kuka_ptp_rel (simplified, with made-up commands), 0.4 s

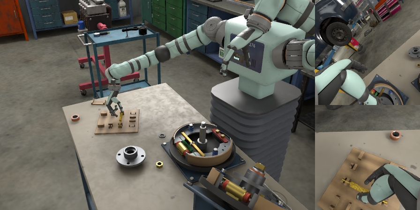R joints 44 47 -29 56 101 -83 74, 565 -337 50, -19 71 -67, 67 -40 -62, 14, tips 13 20 105, 13 58 106, 5 36 63. L joints 100 87 -55 110 127 -110 83, 444 279 479, 0 1 -100, -100 0 0, 81, tips 13 10 103, 18 -89 104, 3 -90 105. Torso joints 317. Base. Camera 1031 804 814, -45 -73 -51, -84 54 -3

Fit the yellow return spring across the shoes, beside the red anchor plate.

R: PTP_REL {A1 -1.91, A2 -0.75, A3 0.06, A4 0.56, A5 -1.43, A6 2.57, A7 -1.30}
R: GRIP(14.6)
